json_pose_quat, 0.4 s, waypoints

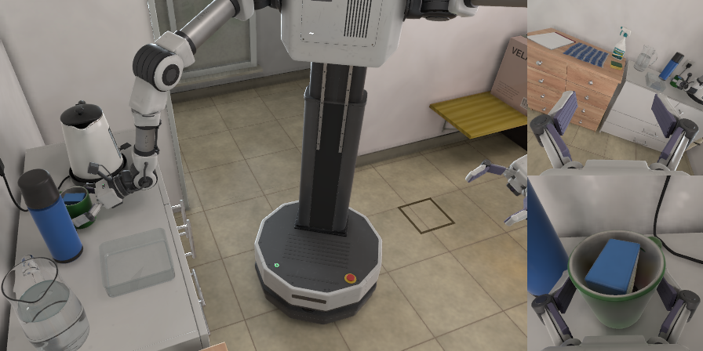R 580 -653 46, 53 -79 -31, -83 -56 0, 96. L 599 345 309, 64 -76 -15, -70 -65 30, 96. Camera 1286 64 883, -74 -18 -64, -23 97 -1
{"right": {"position": [0.580, -0.653, 0.046], "rotation": [0.275, 0.713, -0.381, 0.520], "gripper": 0.096}, "left": {"position": [0.599, 0.345, 0.309], "rotation": [0.363, 0.727, -0.212, 0.543], "gripper": 0.096}}

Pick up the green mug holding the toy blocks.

{"right": {"position": [0.581, -0.654, 0.045], "rotation": [0.274, 0.714, -0.381, 0.520]}, "left": {"position": [0.600, 0.345, 0.308], "rotation": [0.363, 0.727, -0.213, 0.543]}}
